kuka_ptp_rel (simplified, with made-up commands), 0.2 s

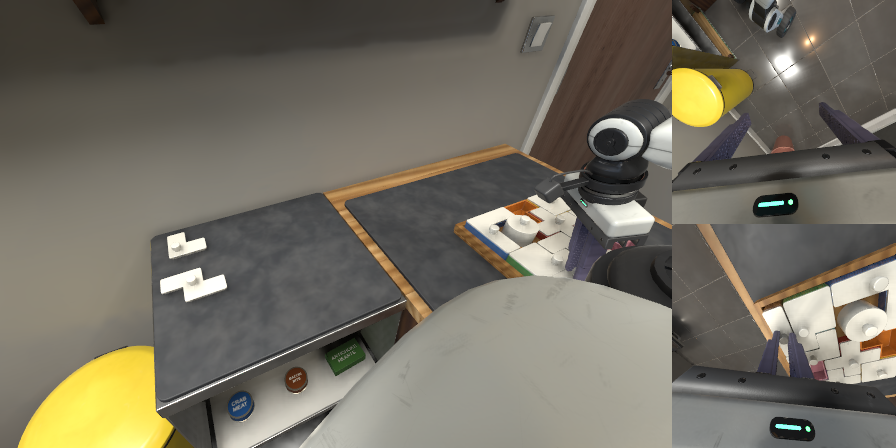R joints 82 139 -89 120 81 -92 124, 56 -615 71, -20 -15 -97, 61 -79 0, 16. L joints 11 111 -11 123 -72 79 -110, 322 417 126, 0 0 -100, -68 73 0, 128. Torso joints 358. Base. Head -48 40. Camera 127 -63 477, 52 -57 -64, -74 -67 0

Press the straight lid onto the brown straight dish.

R: PTP_REL {A1 -0.55, A2 0.53, A3 2.03, A4 0.56, A5 0.99, A6 -1.31, A7 -0.51}
R: GRIP(0.1)
L: PTP_REL {A1 0.25, A2 0.01, A3 -0.32, A4 -0.02, A5 0.00, A6 -0.06, A7 -0.13}
